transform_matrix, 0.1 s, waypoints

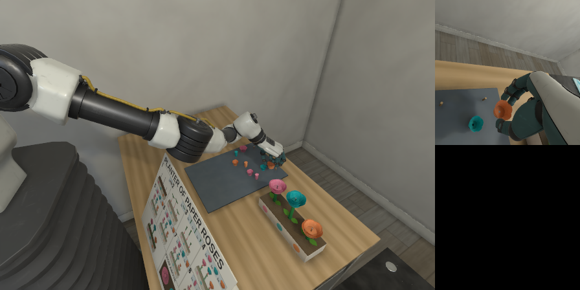R 152 -786 79, -4 -2 -100, -42 -91 4, 30, tips 14 24 125, 24 70 126, 6 68 126, -10 41 62, -21 40 56. Base. Camera -409 -450 697, 76 -15 -63, -23 -97 -5
matrix: 0.907 -0.420 -0.042 0.152 -0.421 -0.907 -0.022 -0.786 -0.029 0.037 -0.999 0.079; gripper: 0.030; thumb: 0.014 0.024 0.125; index: 0.024 0.070 0.126; middle: 0.006 0.068 0.126; ring: -0.010 0.041 0.062; little: -0.021 0.040 0.056
base: 0.000 0.000 0.000

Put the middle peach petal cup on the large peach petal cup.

matrix: 0.873 -0.481 -0.077 0.203 -0.484 -0.874 -0.033 -0.783 -0.051 0.066 -0.997 0.142; gripper: 0.027; thumb: 0.015 0.025 0.124; index: 0.023 0.070 0.125; middle: 0.006 0.068 0.125; ring: -0.010 0.041 0.064; little: -0.021 0.039 0.057
